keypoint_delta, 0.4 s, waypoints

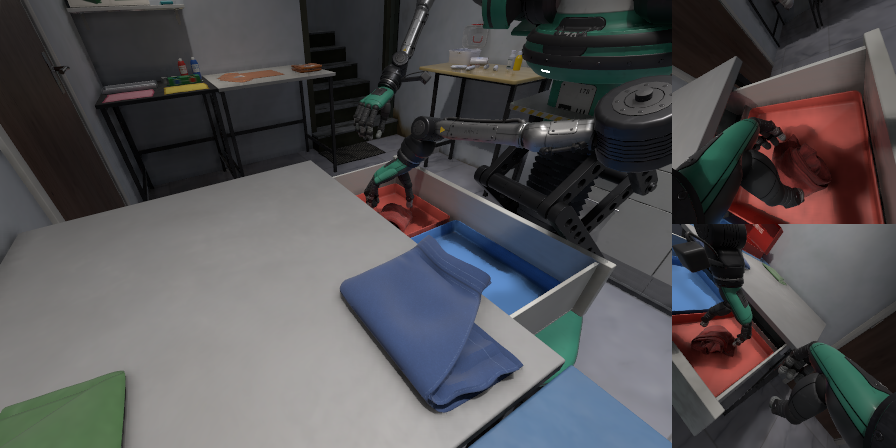R 99 301 900, -15 97 -17, -64 -23 -74, 35, tips 15 22 124, 21 72 125, 4 72 125, -13 73 121, -28 75 109. L 130 418 701, 12 99 -6, 88 -14 -46, 77, tips 15 -1 124, 21 -93 125, 4 -92 125, -13 -93 122, -27 -94 107. Base. Camera 487, -3 57 82, 100 5 0

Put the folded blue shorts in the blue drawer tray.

R500500500t500500500i500500500r500501500l500500500 L510463494491507504481494509t500500500i500500500m500500500r500500500l500500501 B500500500
